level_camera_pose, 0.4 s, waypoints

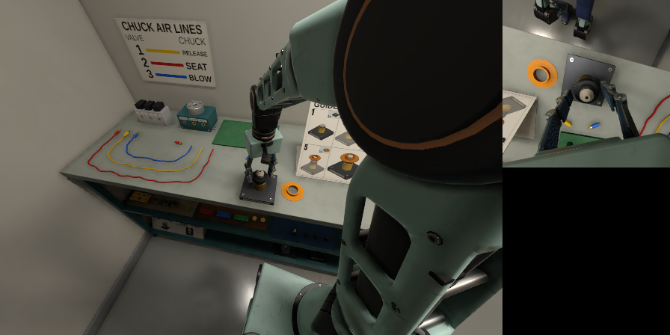R 33 476 375, -1 100 0, -95 0 -31, 66. Base. Camera 568, 0 76 65, 100 0 0
R508619344499600500405500469066 B500500500

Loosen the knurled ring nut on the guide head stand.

R508619344499600501402499480039
